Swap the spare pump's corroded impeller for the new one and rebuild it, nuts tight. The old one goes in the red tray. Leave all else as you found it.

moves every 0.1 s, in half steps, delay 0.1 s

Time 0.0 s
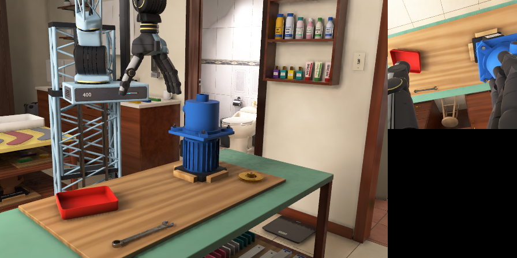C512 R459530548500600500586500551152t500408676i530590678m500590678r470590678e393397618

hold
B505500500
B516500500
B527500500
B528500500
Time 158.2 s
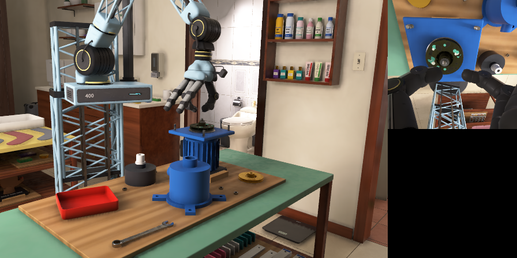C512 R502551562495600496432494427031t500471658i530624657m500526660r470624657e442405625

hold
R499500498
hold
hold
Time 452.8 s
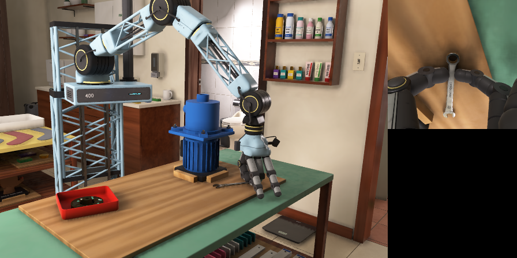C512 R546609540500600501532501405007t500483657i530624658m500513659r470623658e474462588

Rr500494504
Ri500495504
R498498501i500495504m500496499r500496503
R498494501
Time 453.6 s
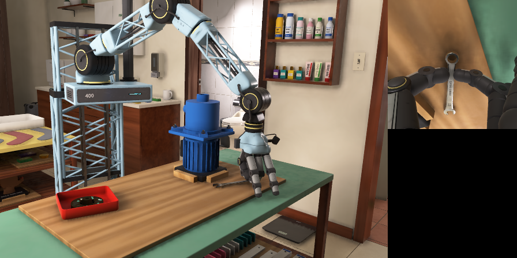C512 R545606540499600502532502405005t500483657i530613666m500512659r470613666e473460588

R500472500t500504498i500495503m500494497r500497502
R498482501t500505498i500494504m500492496r500496503
Rt500506497i500494504r500495503
Ri500494504m500491495r500495503
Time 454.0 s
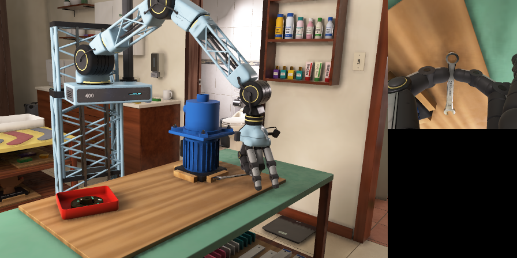C512 R545600540500600502532502405005t500483658i530609669m500512660r470610669e472457589

hold
Rt500507496i500496502m500489494r500495502
R500496497500502500500i500496502r500494503
R501476494500510503500t500507497i500496502r500494503
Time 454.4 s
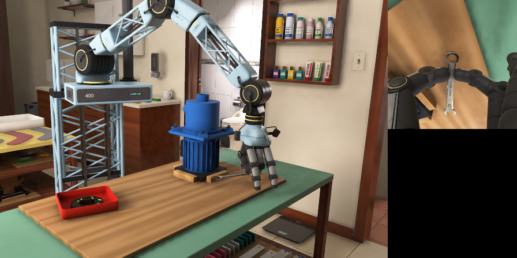C512 R545600540499600502532502405005t500484658i530603673m500512660r470604672e472457589

R501452492500520503500i500496502m500490495r500494503
R505424494500522503500t500506497i500496502m500491495r500495503
R506408495500520503500r500496502
R509398498500518503500i500497501
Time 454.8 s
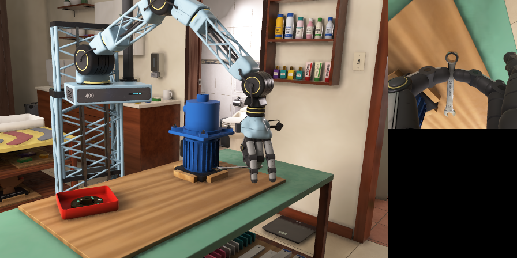C512 R546592539498600502521502402004t500484658i530598675m500511660r470597675e471452592

R508398504500514503500
R500404507500512503500i500498501r500499500
R490414510500512503500
R472442516500508503500
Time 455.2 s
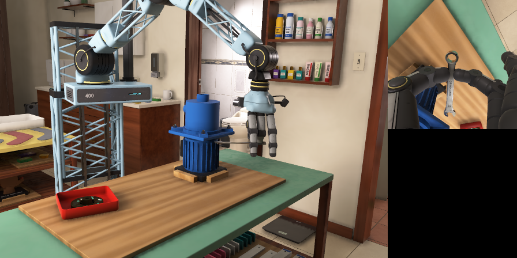C512 R547571539497600501510501401004t500484658i530595676m500511660r470595676e468442597

R460470520
R468498517501502502500
R483508508
R494512502501500502500
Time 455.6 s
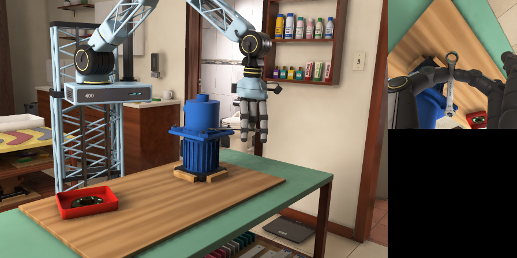C512 R541563543497600501506501400004t500484658i530595676m500511660r470594676e464434601

hold
hold
hold
R497500500503500500500
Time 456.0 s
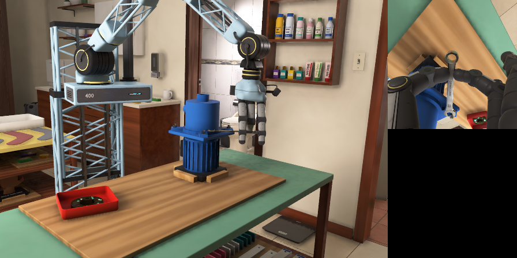C512 R540564543496600501506501400004t500484658i530595677m500511660r470594676e464434601

R496502498507500500500
R495502496509500498500
R494504495512500499500
hold
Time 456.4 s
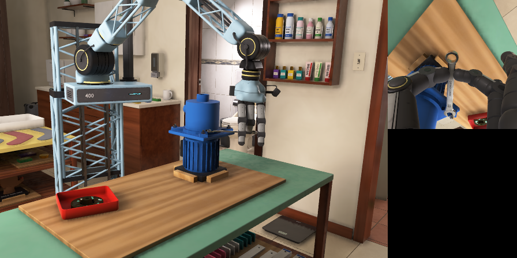C512 R539565543497600505506505400004t500484658i530595677m500511660r470594676e463435599

R497500500
hold
hold
R494500499
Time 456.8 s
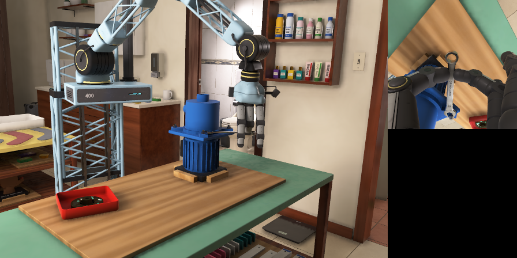C512 R539565543497600509506509401004t500484658i530595677m500511660r470594676e462436597

R490500497502500499500
R488500497
R489500496
hold
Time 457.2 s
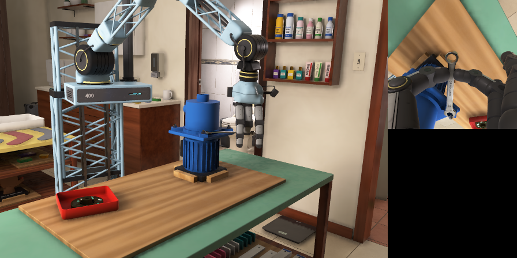C512 R538565542498600509506509401004t500484658i530595677m500511660r470594676e461435596

R492500499m500492496
hold
hold
R497500500
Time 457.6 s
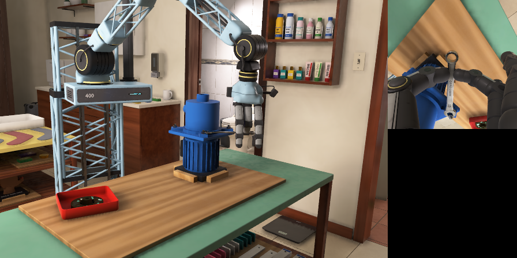C512 R538565543498600509506509401004t500484658i530595677m500511660r470594676e461435596

R503500500
R508498504
R514498505
hold
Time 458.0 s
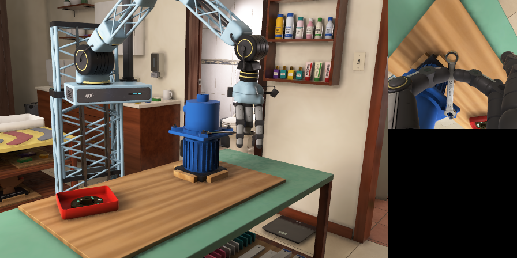C512 R539565543498600509506509401004t500484658i530595677m500511660r470594676e461435596

hold
R500498500
hold
hold
hold
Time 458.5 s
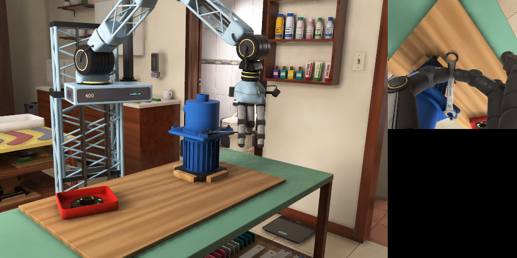C512 R540565543498600509506509401004t500484658i530595677m500511660r470594676e462436597

R499500496499504498500
R498500491499508498500
R498498487500512500500
R497498482500514500500
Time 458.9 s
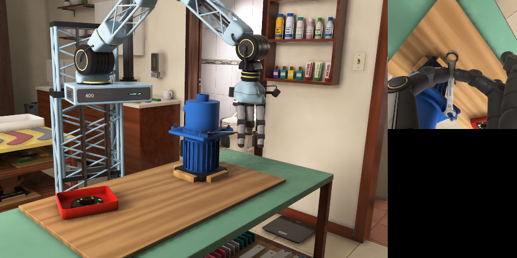C512 R540565542499600509503509400004t500484658i530595677m500511660r470594676e462436597

R497500480500516500500
R497500480500516500500
R497500480500516500500
R497500480500516500500
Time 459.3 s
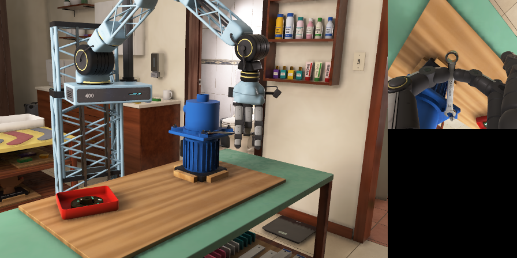C512 R539565538499600509492509401004t500484658i530595677m500511660r470594676e462437595

R496500478498516501500
R497500480498516501500
R498500484500514500500
R498498484500512500500
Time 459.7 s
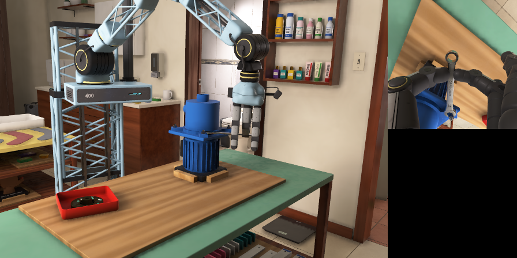C512 R539565534500600509481508402004t500484658i530595677m500511660r470594676e463438594

hold
hold
hold
hold
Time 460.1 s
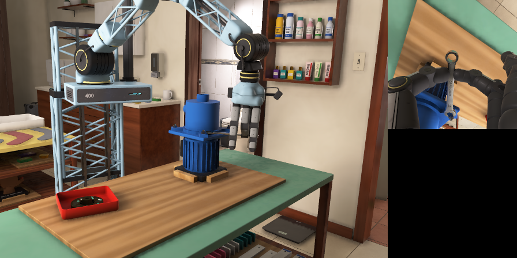C512 R538565532501600509475508403004t500484658i530595677m500511660r470594676e463439594

R494498499
R490498500
R487498500
R487500500
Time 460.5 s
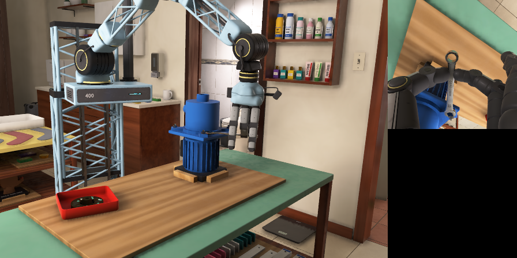C512 R538565532501600508476508403004t500484658i530595677m500511660r470594676e462438594

R493500500501500502500
hold
hold
hold
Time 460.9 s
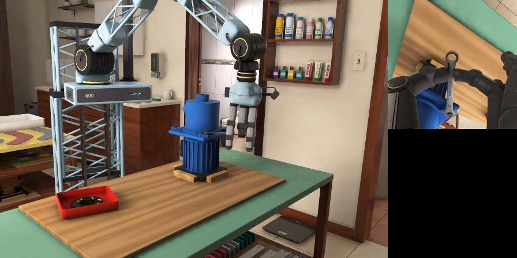C512 R536565532500600509475509403004t500484658i530595677m500511660r470594676e462438594

R492498499504500499500
R484498499506502498500
R484500495504504499500
R490500493502508499500
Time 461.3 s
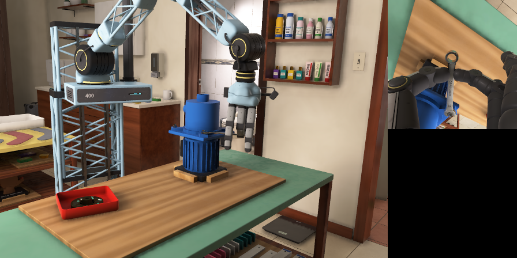C512 R535565532501599511475511404004t500484658i530595677m500511660r470594676e460438593

R492500479500522500500
R485498464500536500500
R478498454500544500500
R473500453500548500500
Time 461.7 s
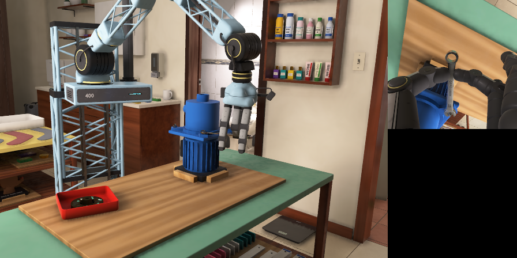C512 R532565528503599511461512409004t500484658i530595677m500511660r470594676e460438591

R468500454500552500500
R465498459500552500500
R461498461500550500500
R458498464498548501500
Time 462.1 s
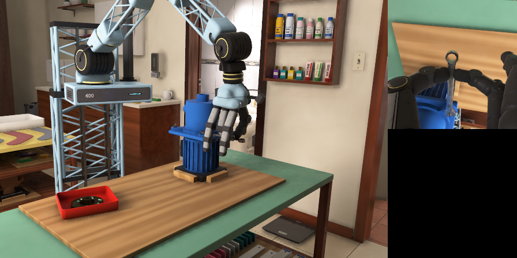C512 R526565518507599510431512429004t500484658i530595677m500511660r470594676e458438590

R455500469498550501500
R453500473500550500500
R449498478500550500500
R448498484500550500500
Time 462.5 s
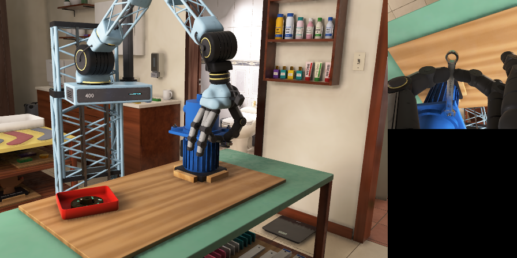C512 R517565512510599506410511458004t500484658i530595677m500511660r470594676e456435590

R449498488500550500500
R447500492501548502500
R452498496501542502500
R459500498500536503500
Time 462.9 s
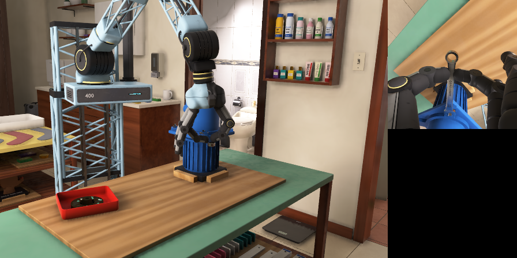C512 R506565509512599503401512493004t500484658i530595677m500511660r470594676e453431592

R464500502498534501500
R466498505500532500500
R477498502500520500500
hold
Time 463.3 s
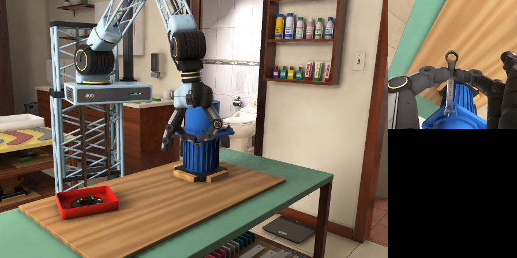C512 R498565509512599499402512519004t500484658i530595677m500511660r470594676e452428596

hold
hold
hold
hold
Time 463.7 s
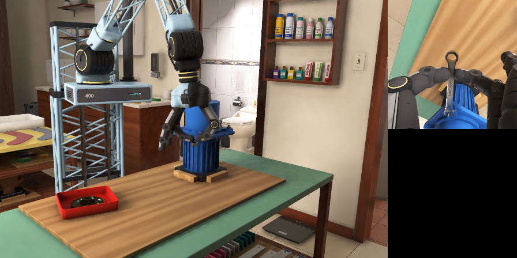C512 R497565510511599499403511522004t500484658i530595677m500511660r470594676e452427596

R485500504500514500500e491492502
R470500507500528500500e490486510
R462498513500534500500e493482518
R465498513500534500500e497484520
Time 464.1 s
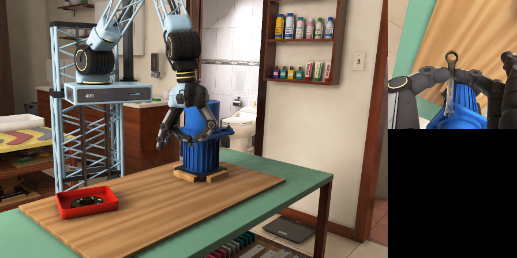C512 R494565510511599498406511531004t500484658i530595677m500511660r470594676e451426597

R466500515503534500500e500484520
R466500518503534500500
R469498518500534500500
R470500520500530500500
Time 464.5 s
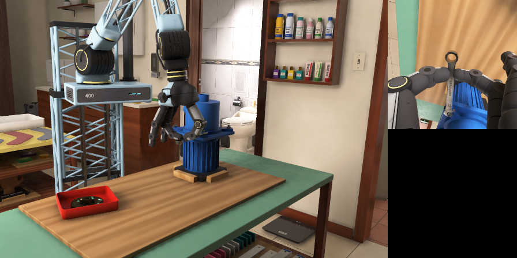C512 R488565513511599496416511553004t500484658i530595677m500511660r470594676e451422601

R481498514500520500500
Rt500507495m500493497
hold
hold
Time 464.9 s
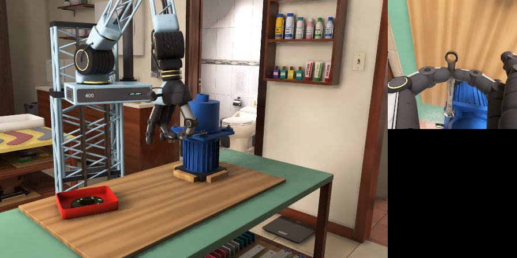C512 R484565516510599493425512565004t500484659i530595677m500511660r470594676e451420605

R487500510501512502500
R477500520501526502500
R473498527500534500500
R474498529500534500500
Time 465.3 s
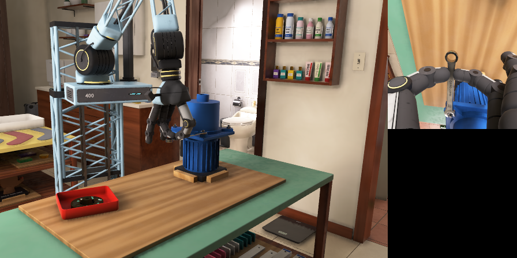C512 R482565518509599493431511572004t500484659i530595677m500511660r470594676e452419607

R475500531500534500500
R478500531500534500500
R479500533500534500500
R482500533501532502500e516496535
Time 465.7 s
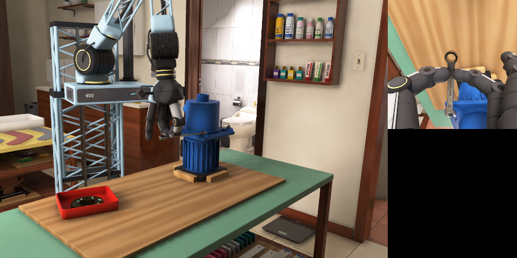C512 R477565524507599491451512586004t500483659i530595677m500511660r470594676e453417613

R488500524503520500500e515500526
hold
hold
hold
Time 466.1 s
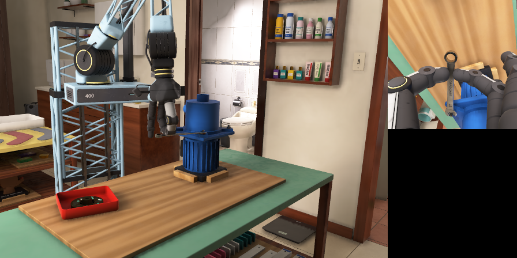C512 R475565528506599490464511593004t500483659i530595677m500511660r470594676e455416618

R496500505500502500500
R494500509500508500500e515504516
R491500522500518500500e529508533
R489502533501528502500e537510547
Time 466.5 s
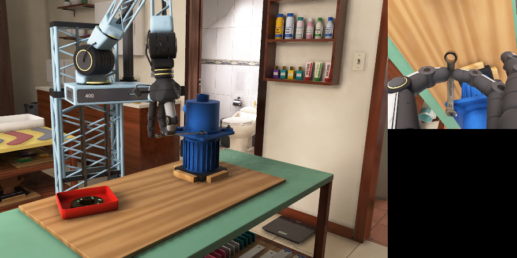C512 R475565529506599490467511594004t500483659i530595677m500511660r470594676e456416620

R490500537500532500500e541512555
R493500538500530500500e541514555
R496500528501520502500e527510537
Rt500506496i500500499m500496498r500508497e513506518
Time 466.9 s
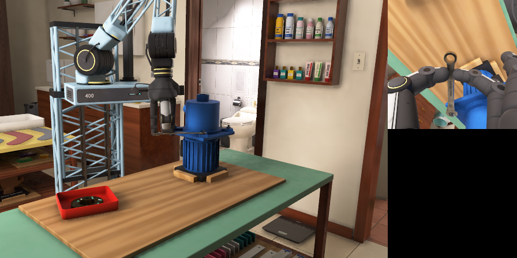C512 R473564534503599489485512598004t500483659i530595677m500511660r470587679e464419629

Rt500505496i500505497m500498499r500515494
R506504511i500508496r500519492
R507504510499504498500i500510495r500521490
R509504496499490498500i500509495r500523490e516514501
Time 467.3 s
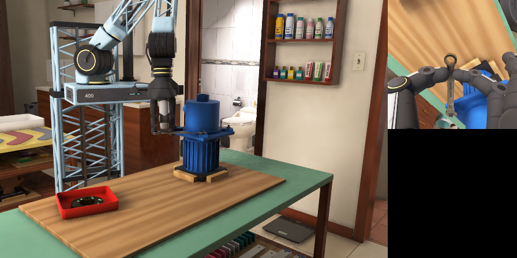C512 R472564535502599489487511599004t500483659i530598674m500511660r470584680e465419630

R510504480500478500500r500523489e517520490
R504502479500482500500i500505497e508514484
R495500486502492499500t500505497e498504487
R491498494
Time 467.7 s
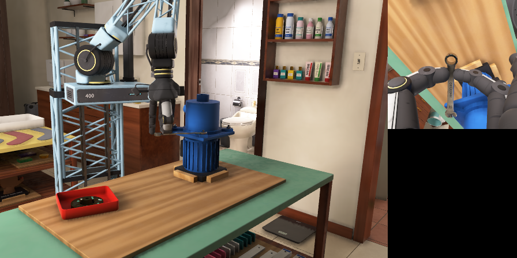C512 R473565532504599489476511596005t500483658i530607670m500511660r470602673e466421629

hold
R496500498
hold
R496500498
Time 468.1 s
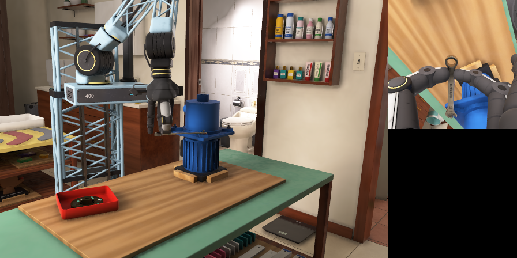C512 R472565531504599490476511596005t500484658i530608669m500512660r470608669e466421628

R491500494
R488498491
R480492480500498500500
R477490465501496502500
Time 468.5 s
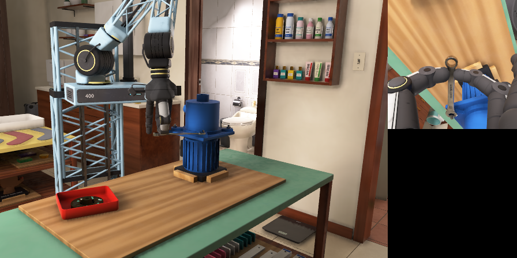C512 R471565530504599490476511596005t500484658i530608669m500512660r470608669e465421627

R478504437504490502500
R487522412507486502500
R491534394508482501500m500494497
R492536392508480501500i500498501m500493496r500499501
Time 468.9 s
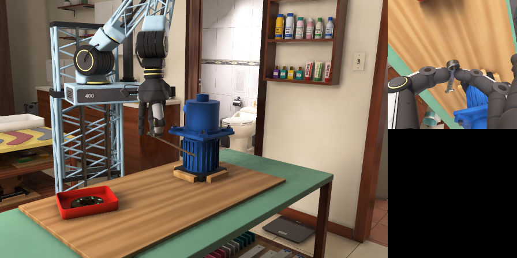C512 R467566519503600493470508595005t500485657i530609669m500513662r470608669e465426616

R490536393507480502500t500503499i500496503m500493496r500496502
R492538392507482502500t500503500i500494504m500494497r500494503
R492538392507482502500t500500502i500517487m500499501r500518487
R490536393507482502500t500503502i500519486m500499502
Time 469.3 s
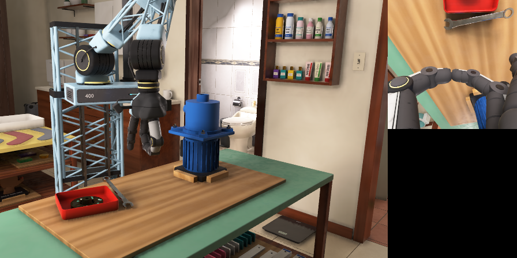C512 R465573496501600500457501590000t500488656i530606671m500507658r470604671e465442595

R490536393507480502500
R493538393505480504500t500500501m500499499r500506495
R493532413504484502500t500502499i500499501m500494497r500499500
R497516455i500494505m500495497r500496503
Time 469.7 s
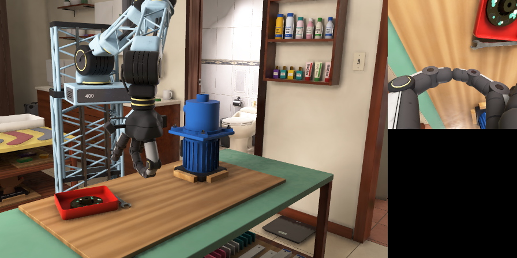C512 R462581474498600506445493583000t500488658i530624658m500509661r470624657e461461574

Rt500502499i500493506r500495504
Ri500493506m500496498r500492506
Ri500494505
Ri500496503r500493505
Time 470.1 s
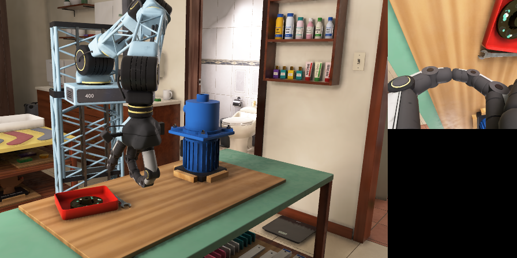C512 R462583469498600507442493581000t500488658i530618663m500508660r470619662e458466570

Rt500501499i500499500m500497498r500495504
R495502506500496500500t500500499i500501499
R475512534499476498500t500495499i500505496m500503499r500502499
R452520563496456498500t500487502i500508494m500514500r500509493
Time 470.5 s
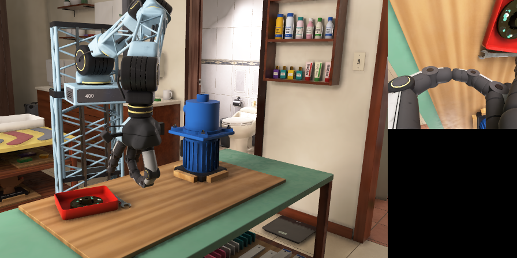C512 R462583469498600507441493581000t500488658i530614665m500508660r470612667e458466570

R438520584496446498500t500483502i500509493m500519500r500513490
R434522589496442498500m500517500
R432524590497440500500t500491500
R431522591499440498500t500497499m500503500
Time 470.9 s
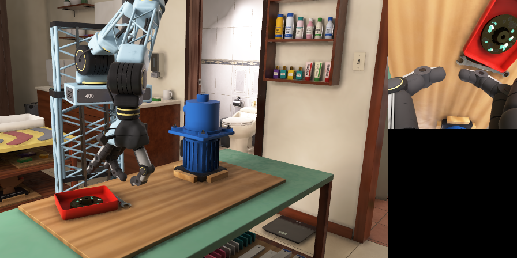C512 R450588484498600503416497555026t500474659i530623658m500523660r470623659e456451577

R432520590499440498500
R431522589498440497500
R432522590499440496500
R436524585500442497500
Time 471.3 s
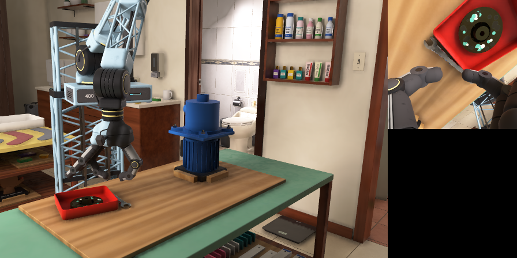C512 R436593503499600500401499514032t500471658i530623658m500526660r470625657e445437580

R450532570500448497500
R465536551502460499500
R482524526502478499500
hold
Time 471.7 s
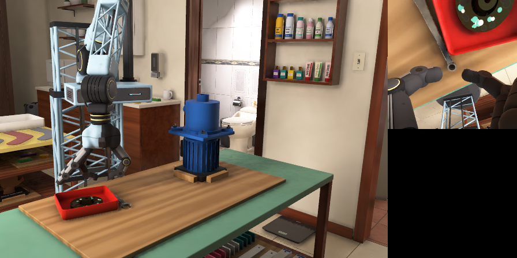C512 R426599518502600500403501477032t500471658i530623658m500526660r470625657e431430577

hold
hold
R501506502
R502514503500498500500
